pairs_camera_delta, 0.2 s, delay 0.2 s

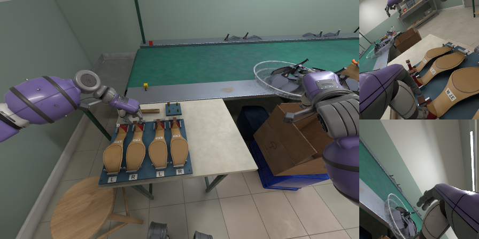R 421 -89 409, 52 10 85, 7 -99 7, 68, tips 15 5 124, 23 88 125, 6 88 125, -10 41 66. L -202 10 540, 1 66 75, -100 7 -5, 16, tips 16 -25 125, 15 -69 126, 6 -43 74, -10 -40 66. Base. Head 10 50. Camera 510, 0 -64 -77

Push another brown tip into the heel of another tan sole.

R: grip=+1 thumb thumb_x=+0 thumb_y=+0 thumb_z=+0 index index_x=+0 index_y=+0 index_z=+0 middle middle_x=+0 middle_y=+0 middle_z=+0 ring ring_x=+0 ring_y=+0 ring_z=+0 | L: position x=-13 y=-5 z=-18 grip=-1 thumb thumb_x=+0 thumb_y=+0 thumb_z=+0 index index_x=+0 index_y=+0 index_z=+0 middle middle_x=+0 middle_y=-1 middle_z=+0 ring ring_x=+0 ring_y=+0 ring_z=+0 | base forward=+0 left=+0 turn_left=+0.0 | head pan=-0.1 tilt=+0.0
